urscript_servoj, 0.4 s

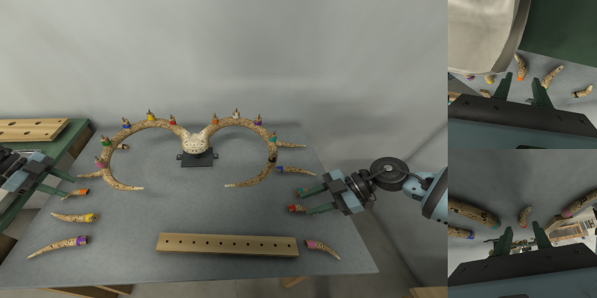R joints 89 66 -85 99 -54 53 -84, 457 -251 38, -2 75 -67, -100 -4 -1, 41. L joints 90 64 -74 55 -58 83 -105, 514 496 44, 2 -59 -81, 100 3 0, 41. Torso joints 390. Base. Head 0 46. Camera 200 0 535, 70 0 -72, 0 -100 0
servoj([1.5522, 1.1564, -1.4774, 1.7228, -0.9360, 0.9265, -1.4644]) # right
rq_move(159) # right
servoj([1.5778, 1.1206, -1.2933, 0.9676, -1.0161, 1.4485, -1.8336]) # left
rq_move(159) # left
set_torso([0.390])
set_base([0.000, 0.000, 0.0000])
set_head([-0.0016, 0.7983])

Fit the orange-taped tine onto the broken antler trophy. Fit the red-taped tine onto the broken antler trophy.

servoj([1.5207, 1.0813, -1.4950, 1.7064, -0.9771, 0.8742, -1.4408]) # right
servoj([1.5204, 1.1000, -1.2965, 1.0129, -1.0144, 1.3641, -1.8154]) # left
